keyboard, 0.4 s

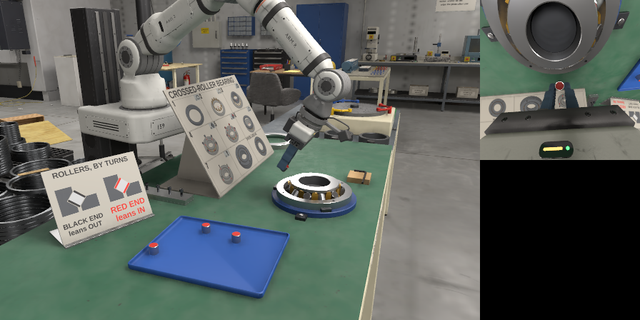R 109 303 890, -43 88 19, -40 0 -91, 17. Base. Camera 389, 0 31 95, 100 1 0

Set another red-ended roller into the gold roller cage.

> d1 f6 s1 x4
